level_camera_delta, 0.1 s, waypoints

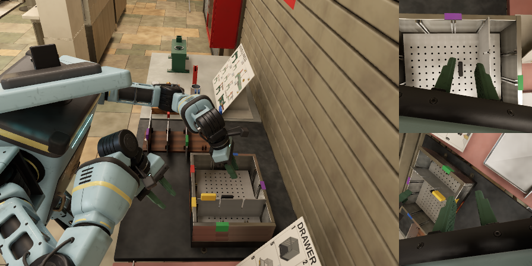R -44 646 547, 54 84 2, -58 38 -72, 33. L 170 728 747, 47 88 -9, -19 0 -98, 33. Base. Camera 938, 4 61 79, 100 -7 0

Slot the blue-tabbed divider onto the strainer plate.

R499500500 L500501584500536500500 B500501500
